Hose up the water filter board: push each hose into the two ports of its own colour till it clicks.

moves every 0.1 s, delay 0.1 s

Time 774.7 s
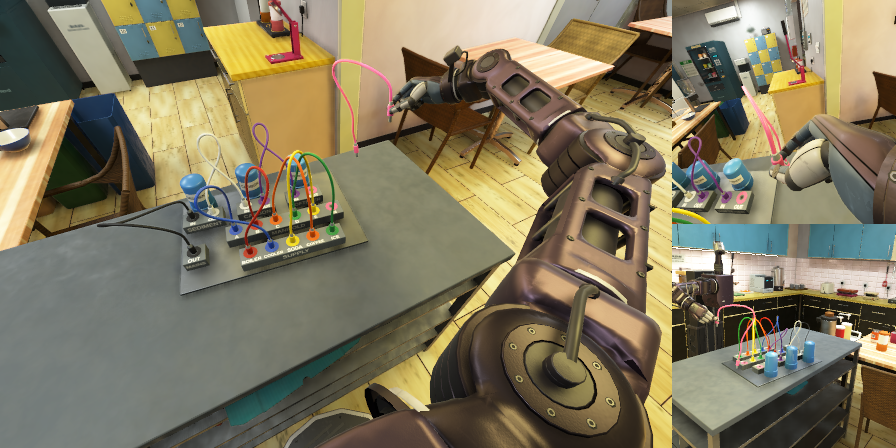C549 R534574401422562493491500600001t514530604i513550605m506538553r491535547l482535543e581554315 E464549

hold
hold
hold
R499499498
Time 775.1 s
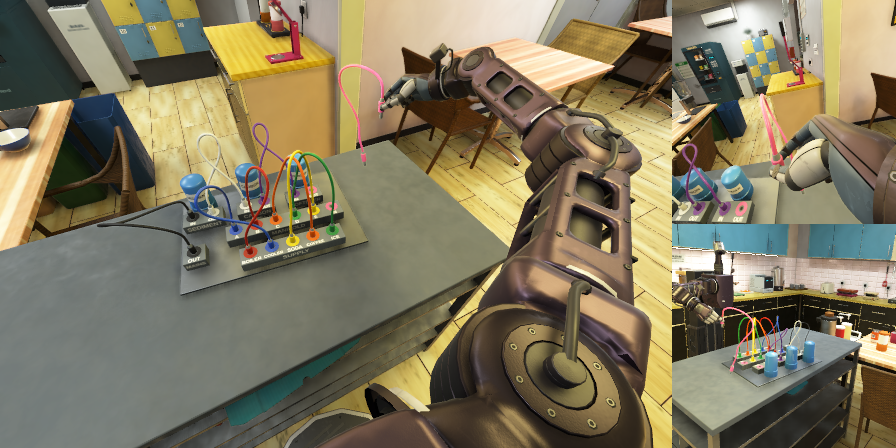C549 R531574404421562495493500600002t514530604i513550605m506538553r491536547l482535543e578554317 E464549

hold
hold
hold
hold
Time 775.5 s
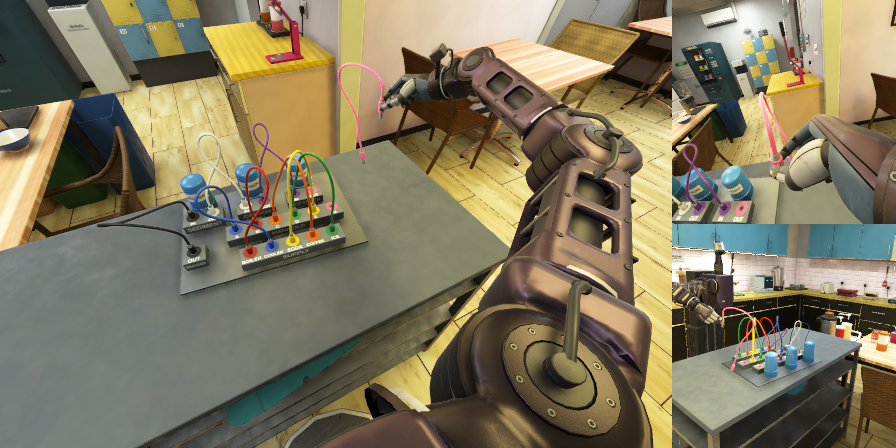C549 R531574404421562495493500600002t514530604i513550605m506538553r491536547l482535543e578554317 E464549

Rt502526488i506473486
hold
hold
hold
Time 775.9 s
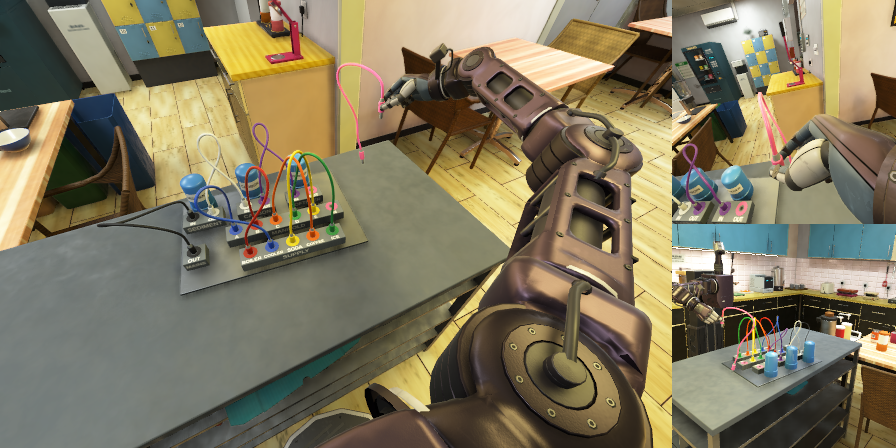C549 R531574404421562495493500600002t513530604i513550605m506538553r491536547l482535543e578554317 E464549

hold
hold
hold
hold
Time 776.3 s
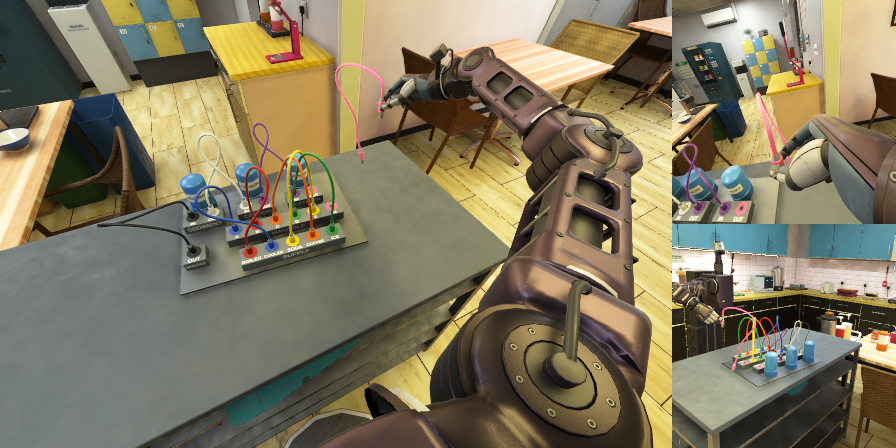C549 R531574404421562495493500600002t513530604i513550605m506538553r491536547l482535543e578554317 E464549

hold
R501508501
R502517504500500501500
R501526503500500502500
R499531500500500502500
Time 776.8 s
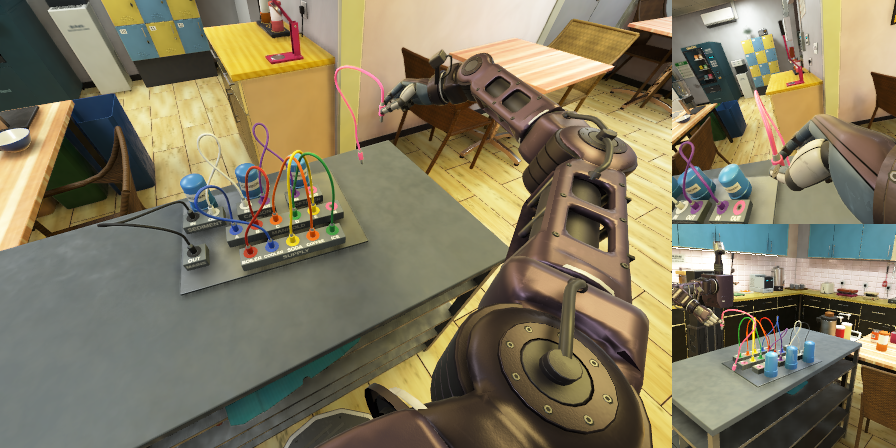C549 R532577405421561495493500600002t513530604i513550605m506538553r491536547l482535543e577555318 E464549

R497535498e498509501
R494537495500500501500
R486536489
R476534483
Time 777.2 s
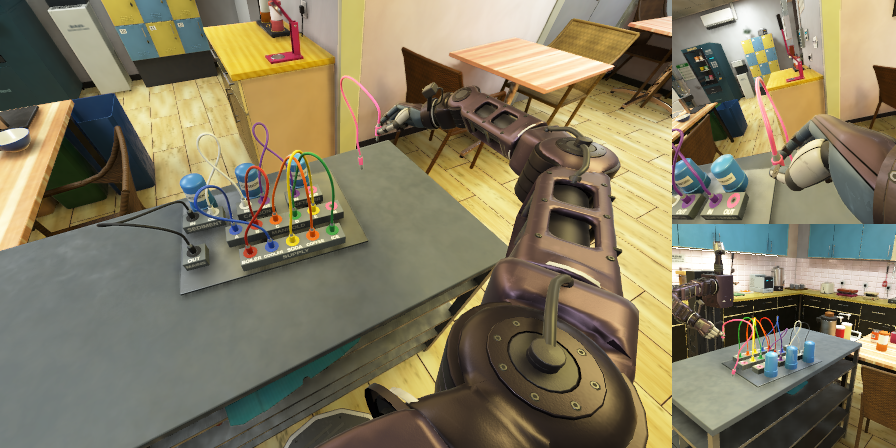C549 R530592405420559494493500600002t513530604i513550605m506538553r491536547l482535543e577559318 E464549

R467527477t501526488e507509493
R461520473
R459517472
R460519474
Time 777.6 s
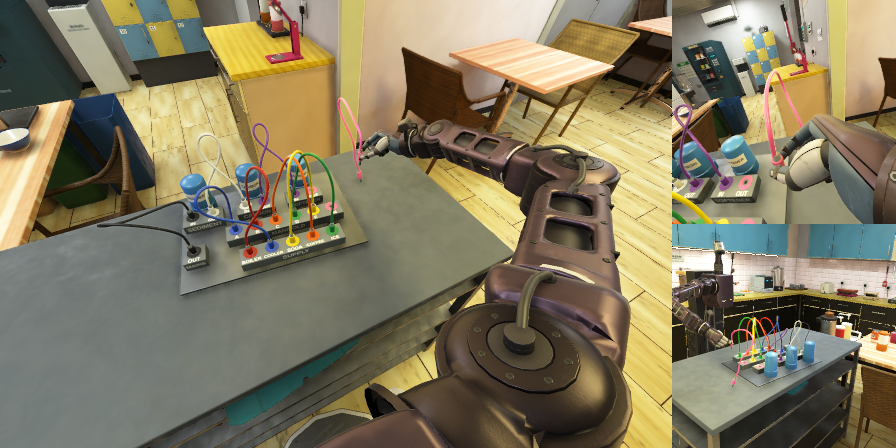C549 R515605395420559494493500600001t512530604i513550605m506538553r491536547l482535543e579563316 E464549

R466526478
R472533481
R481534487
R490529493
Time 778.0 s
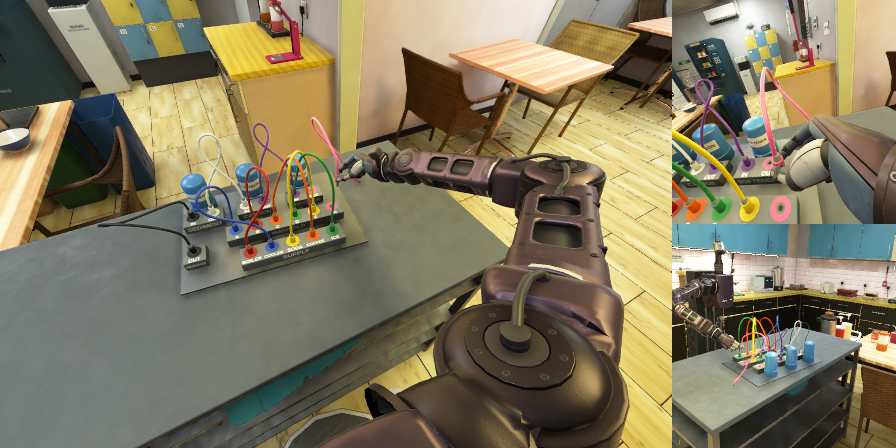C549 R503616388420559494493500600001t512530604i513550605m506538553r491536547l482535543e577566317 E464549

R496522497
R498514498
R499506498
hold
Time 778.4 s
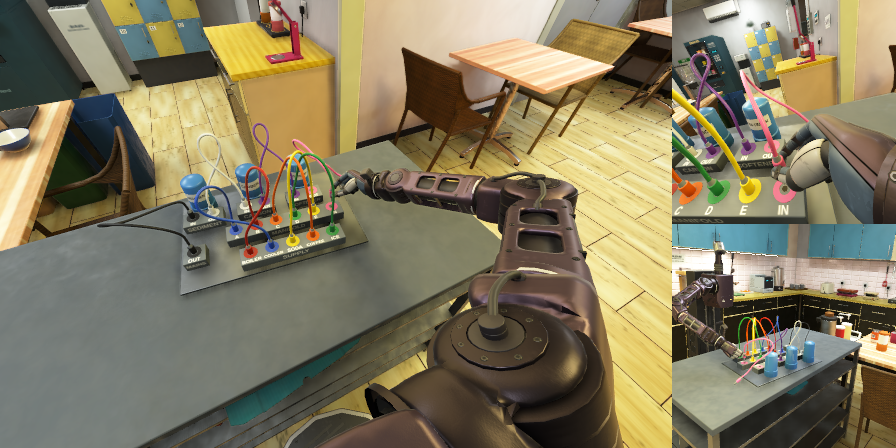C549 R501626386419559494493500600001t511530604i513550605m506538553r491536547l482535543e575574317 E464549

Rt505525489
hold
hold
hold
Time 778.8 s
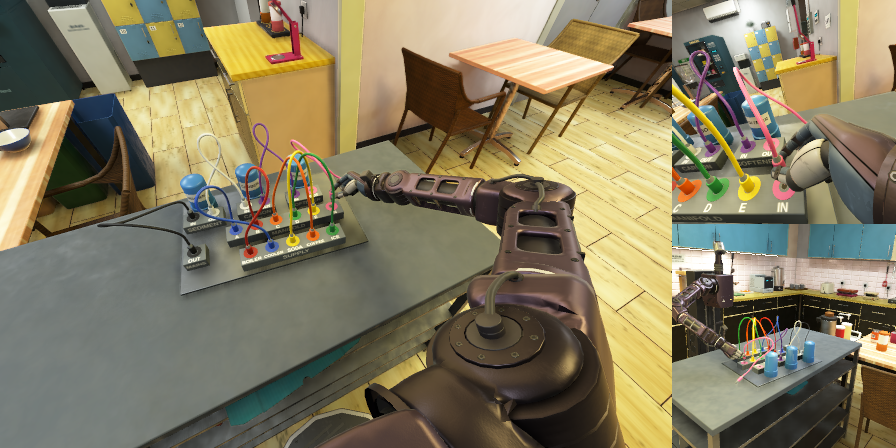C549 R501626386420559494493500600001t511530604i513550605m506538553r491536547l482535543e575574317 E464549

hold
R499500499
R498501498499500500500
R498503497
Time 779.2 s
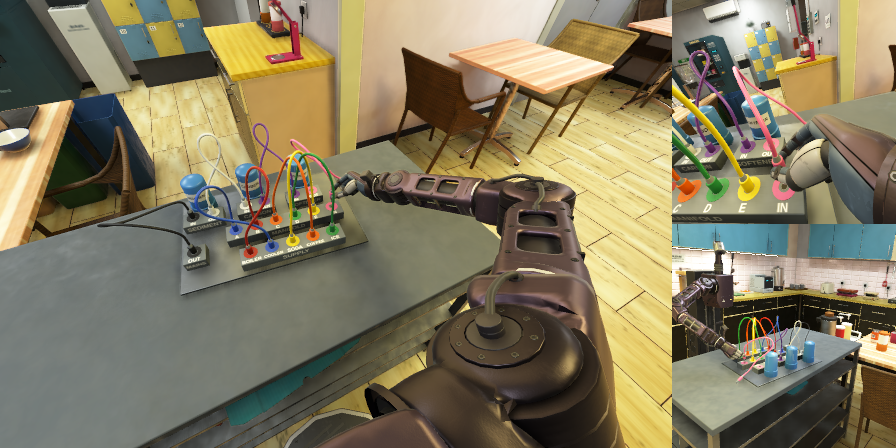C549 R501627386420559494493500600002t511530604i513550605m506538553r491536547l482535543e575574317 E464549

R498503497498500501500t505526488
R499504497
R499503497498500501500
R499503498
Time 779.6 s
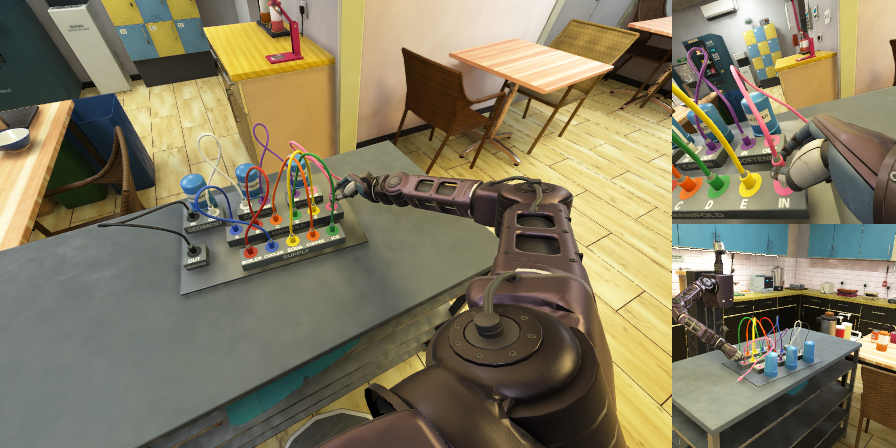C549 R501628385419558493493503600002t511530604i513550605m506538553r491536547l482535543e574576316 E464549

R499503499
R499503499
R499502499501500499500
R498502499501500495500
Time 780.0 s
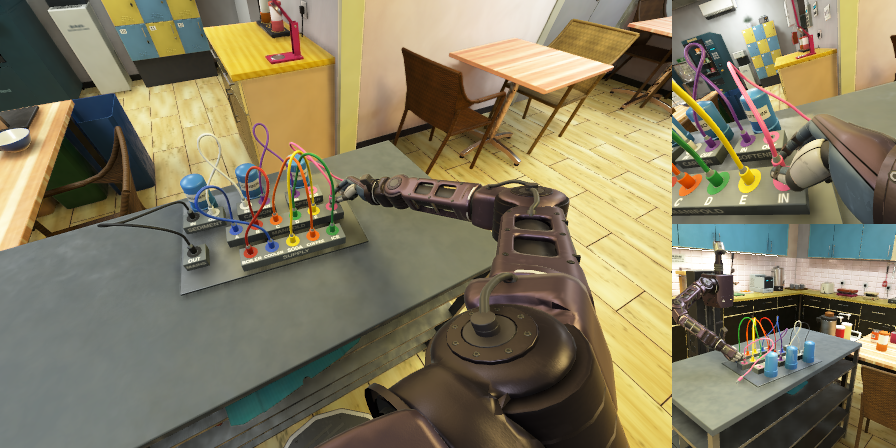C549 R500630385419558492493504600002t511530604i513550605m506538553r491536547l482535543e574577316 E464549

R498502499501500492500
R500501499500500493500
R500501499500500497500
hold
